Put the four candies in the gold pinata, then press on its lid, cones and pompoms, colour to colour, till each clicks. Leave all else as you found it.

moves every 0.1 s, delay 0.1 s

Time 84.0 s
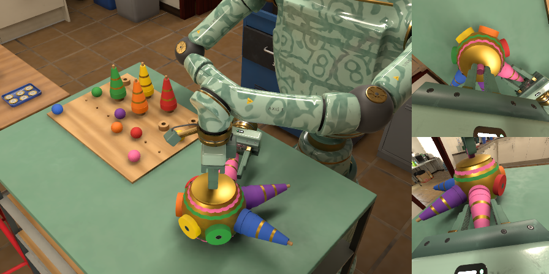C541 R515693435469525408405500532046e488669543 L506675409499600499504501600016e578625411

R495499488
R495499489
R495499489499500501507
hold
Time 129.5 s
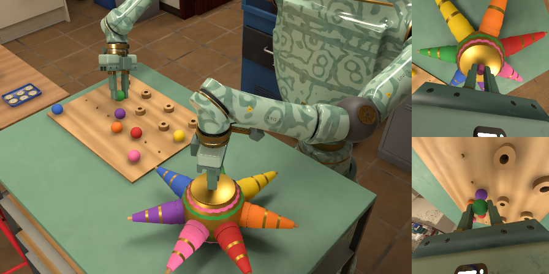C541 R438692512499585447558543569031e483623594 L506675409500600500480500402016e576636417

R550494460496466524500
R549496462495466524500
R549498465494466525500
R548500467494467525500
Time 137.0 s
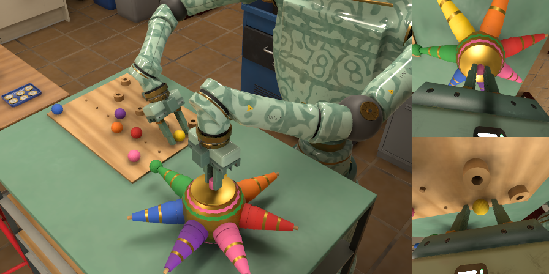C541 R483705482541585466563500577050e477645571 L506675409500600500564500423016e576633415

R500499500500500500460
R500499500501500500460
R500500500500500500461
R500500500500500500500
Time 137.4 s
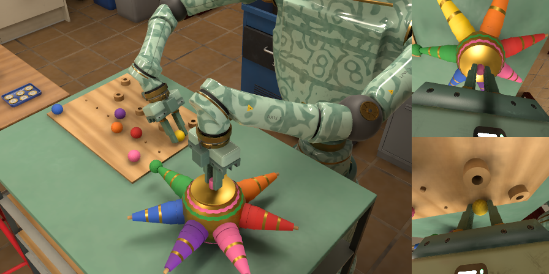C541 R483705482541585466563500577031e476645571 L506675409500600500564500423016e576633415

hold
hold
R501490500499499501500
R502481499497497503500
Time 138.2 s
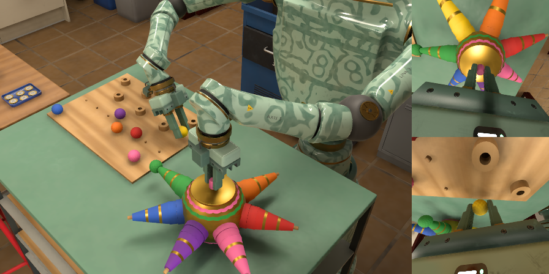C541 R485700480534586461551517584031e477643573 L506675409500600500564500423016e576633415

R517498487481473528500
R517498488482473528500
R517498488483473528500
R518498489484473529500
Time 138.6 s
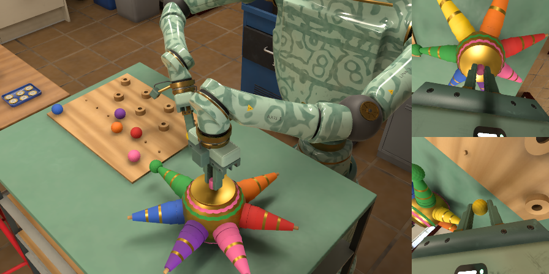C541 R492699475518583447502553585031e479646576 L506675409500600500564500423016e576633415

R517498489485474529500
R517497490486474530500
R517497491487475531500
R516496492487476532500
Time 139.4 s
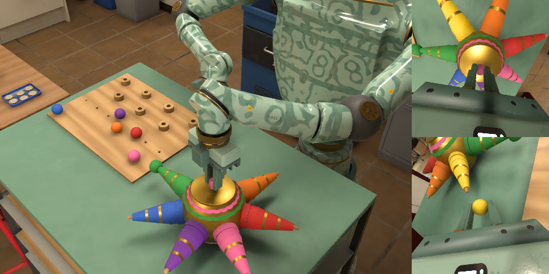C541 R508696467496560420405523522031e485654579 L506675409500600500564500423016e576634415

R507497492495490519500
R502499488498496509500
R500500491499499503500
R500499497
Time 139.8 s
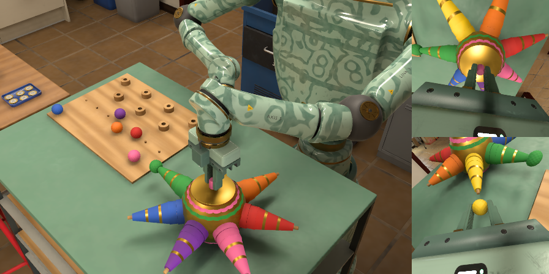C541 R510695463493553416400500509031e487658577 L506675409500600500564500423016e576634415

hold
hold
R499500494 L500505502
R499500488499500500500 L500507502
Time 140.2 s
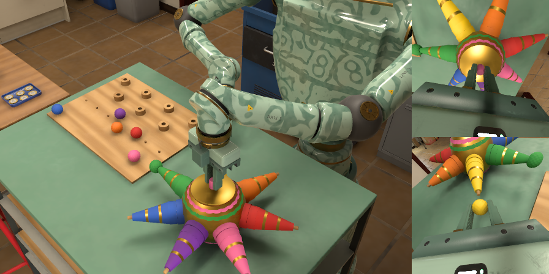C541 R510695463493553415400500509031e487659576 L506675409500600500564500423016e576633415

R499500488 L500508502
R499500491 L501509502
R498500491
R498499490
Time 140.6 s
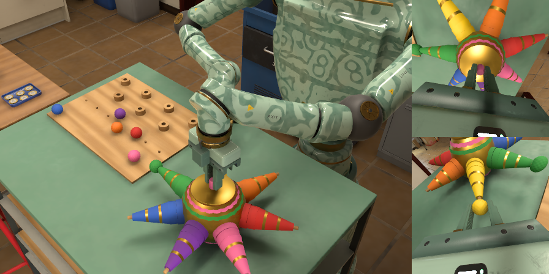C541 R510695458493552415400500509031e487661572 L506675409500600500564500423016e576634415

R499500489 L500509503
R499500491 L501509504
R499500491
R499499489
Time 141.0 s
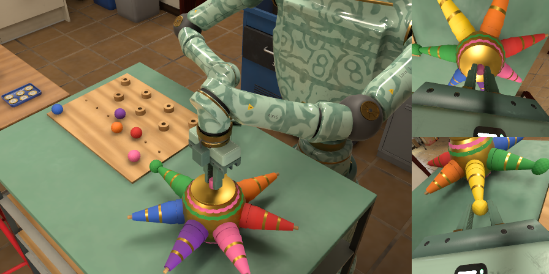C541 R510695456493553415400500509032e486662569 L506675409500600499564499423016e577634415

R499499489e503506494
L500509505
hold
hold
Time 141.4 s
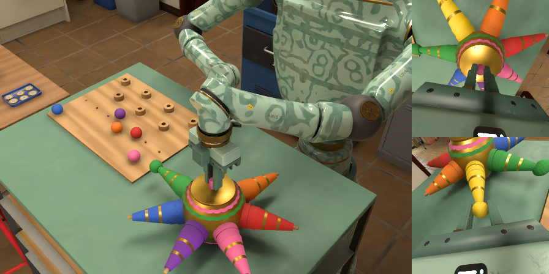C541 R510695454493553416400500509031e487663568 L506675409500600499564499423016e577634415

R499499497 L500509503
R500499500 L500508502
R500500501
hold
hold
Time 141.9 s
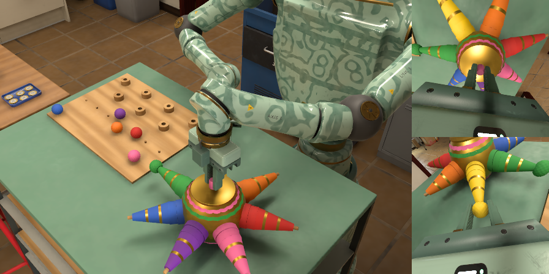C541 R510694454493552415400500509031e487663569 L506675409500600499564500423016e577634415

R500500500500500500510 L501506501
R500499502500500500519 L501504502
R501496511 L501503502
R500493521501501498500
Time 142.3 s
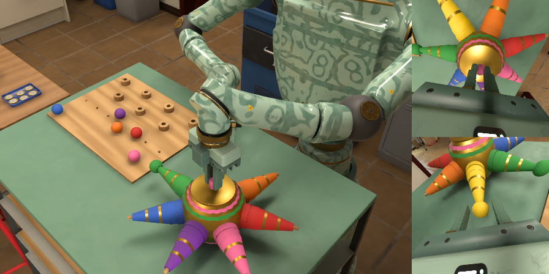C541 R510694454493552415400500509050e487663569 L506675409500600500564500423016e577634415

R496492523504504490500 L501501502501501500500
R489493521507508481500 L500499502501500500500
R482494521511513472500 L500498501501494500500
R476495522515517466500 L500498501501488500500
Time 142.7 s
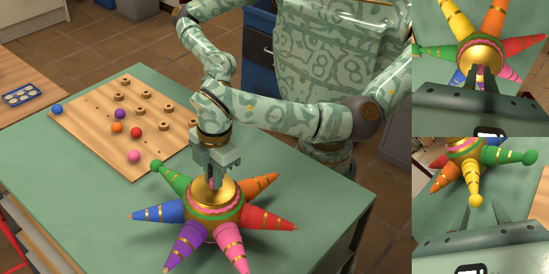C541 R509692463495556418401510513050e484655576 L506675409500600500564500423016e577634415

R469496522516522465500 L501498501501483500500
R465497521516525468500 L501498501501480500500
R459499519516527471500 L501498500501478500500
R455500517515528473500 L500498500500477500500
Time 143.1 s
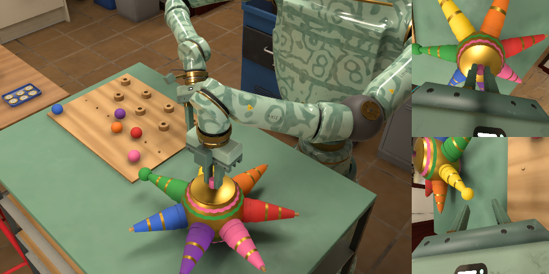C541 R495690473506574433430551550050e479641581 L506675410500600500581500441016e577633414

R452501517514530474500 L500498500500476500500
R450501519513531475500 L501498501501476500500
R449501520513532476500 L501498501501477500500
R449501520512531476500 L501498501500479500500
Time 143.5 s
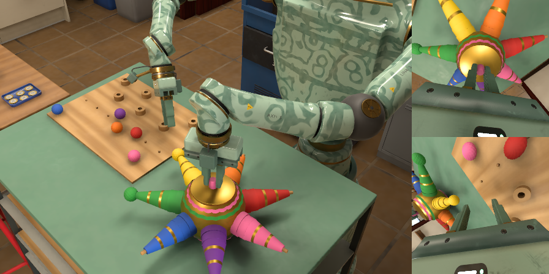C541 R473691481512584446482555582050e477635582 L506675409500600500597500474016e577632414

R449500521511531476500 L501498500500482500500
R450499522511532476500 L500499500500486500500
R451499523511532476500 L500501501500492501500
R454500522511531477500 L500503501
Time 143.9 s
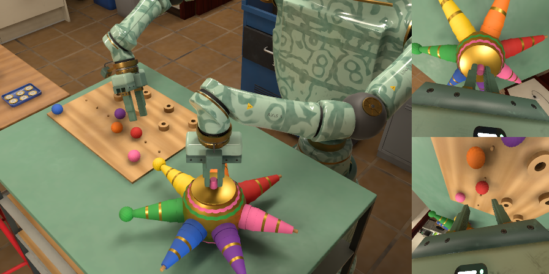C541 R451691490520586454540535584050e475634578 L506675409500600500600500502016e577631413

R459501520510528479500
R467502515509523483500
R482508506506514490500
R496513497503506496500
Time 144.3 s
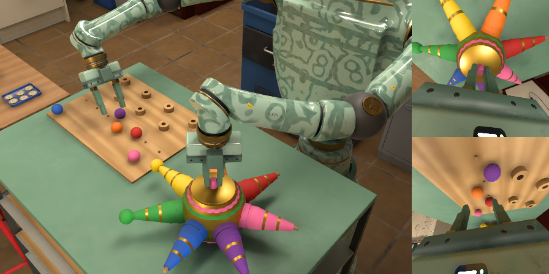C541 R435691497529585456576508565050e472635568 L506675409499600500600501504016e577631413

R501510497
hold
R500500500
hold
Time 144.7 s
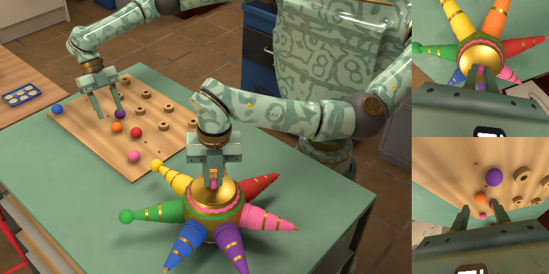C541 R432695497531585457581500558050e472637565 L506675409499600500600501504016e577631413

R501501499
R503506497
R505513494
R507517491
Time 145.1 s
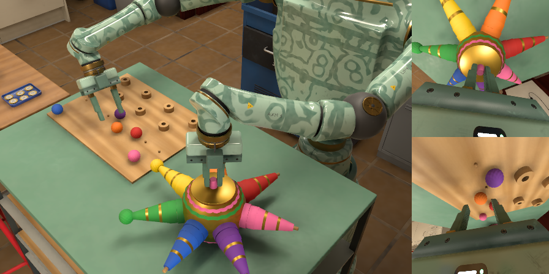C541 R433697496531585457581500558050e472637564 L506675409499600500600501504016e577631413

R507519490
R506517492
R505513493
hold
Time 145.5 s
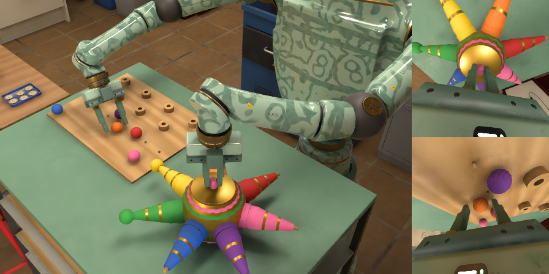C541 R436704492531585457581500558050e473641562 L506675409499600500600501504016e577631413

R501501499
hold
R500500500500500500460
R500500500500500500460
R500499500500500500460
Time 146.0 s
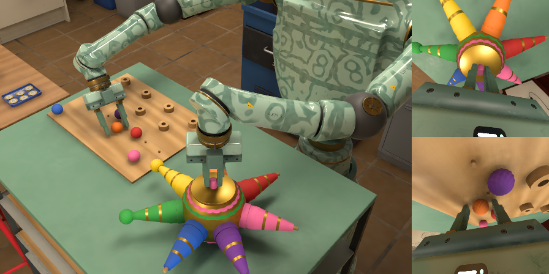C541 R436705492531585457581500558050e473642561 L506675409499600500600501504016e577631413

R500499500500500500490
R500499500500500500490
R501500500500500500490
hold
hold
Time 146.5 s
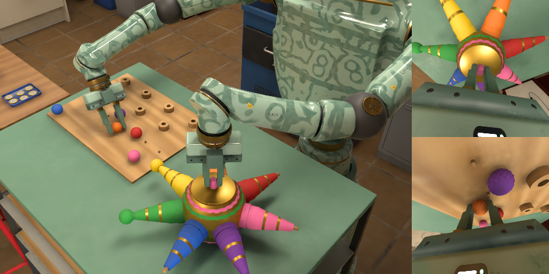C541 R436705492531585457581500558031e473642561 L506675409499600500600501504016e577631413

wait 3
R501489499499499501500
R504478498498496504500
R512476494495489511500
R521480488491481519500e503488527
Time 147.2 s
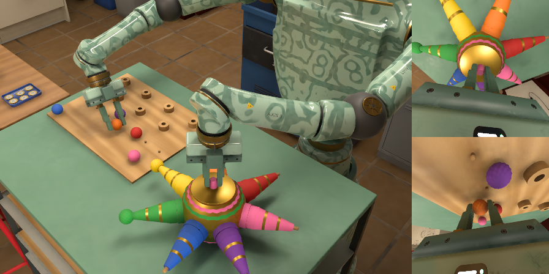C541 R436702492530585456581502559031e473640564 L506675409499600500600501504016e577631413

R529481484489475525500
R536483481488471528500 L501503500501500500500
R541488480489469529500
R545493478489468530500
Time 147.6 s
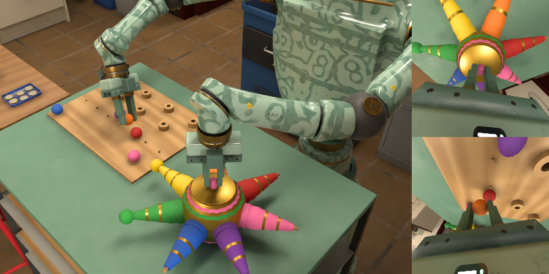C541 R446693486517586452554532578031e475635575 L506675409499600500600501504016e577631413

R548498478489468529500
R550502479490468529500
R550504481491468529500
R549505483490468529500
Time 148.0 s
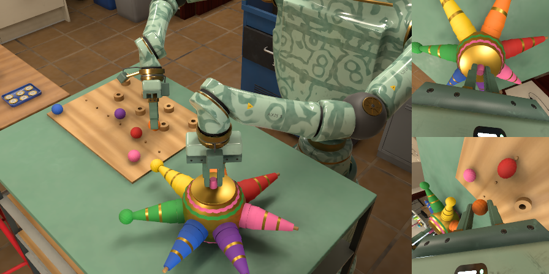C541 R469691476502581442485558580031e477637580 L506675409500600500600500504016e577631413

R548505485490469530500
R547504487489470531500
R546504489489472533500
R545503492489474534500
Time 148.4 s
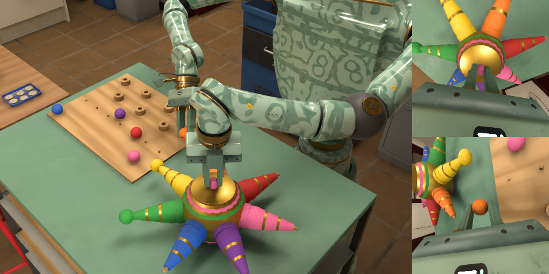C541 R490693469497571430428547550031e480644579 L506675409500600500600500504016e577631413

R542502493490476533500
R536502493491480530500
R524501490493487521500
R511500487496494510500
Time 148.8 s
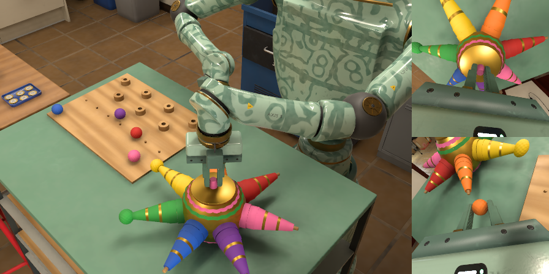C541 R508694466493557418402509515031e485655578 L506675409500600500600500504016e577631413

R503500491499498503500
hold
R499500500
hold
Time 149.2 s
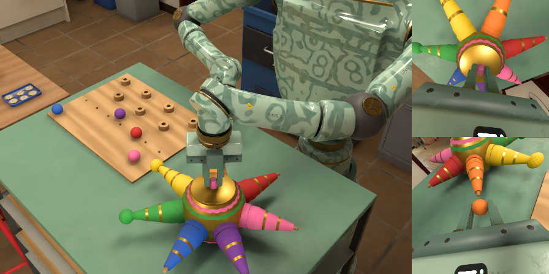C541 R511694463492553416400500509031e486658575 L506675409500600500600500504016e577631413

hold
hold
R500500494499500500500 L501505500
R500500489 L501507500
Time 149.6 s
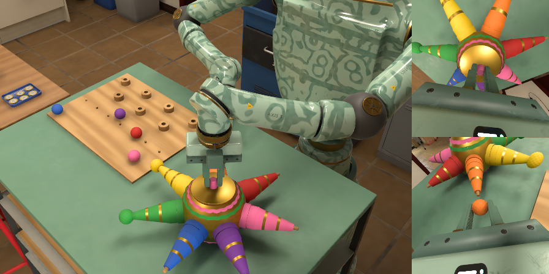C541 R511695462492553416400500510032e486658575 L506675409500600500600500504016e577631413

R500500489 L501508500
R500500491500501501500 L501509500
R499499491
R499499490500500500500
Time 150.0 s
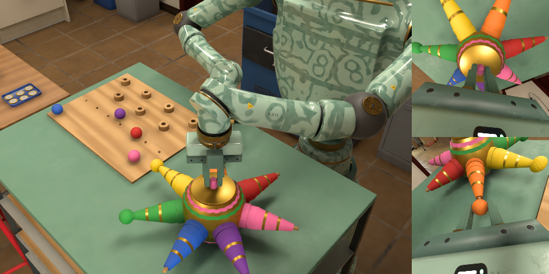C541 R511695458491552415401500510032e486661571 L506675409499600500600501504016e577631413

R499499488 L501509502
R499500490 L501509503
R499500491
R498499489
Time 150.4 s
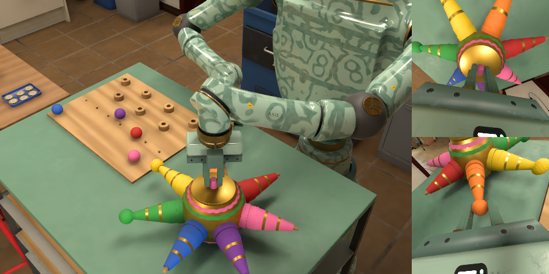C541 R511695456491553416401500510032e486662568 L506675409499600499600501505016e577631413

R498499489
hold
hold
hold
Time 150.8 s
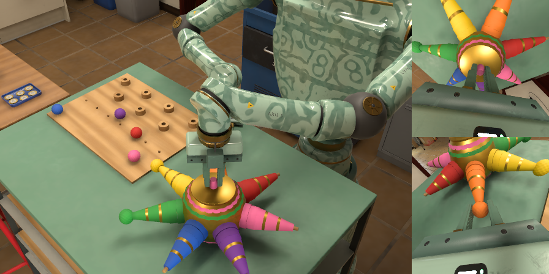C541 R511695454492553416400500510032e486662567 L506675409499600499600501505016e577631413

R500500497 L501509502
R500500500 L501508501
R500500501
hold
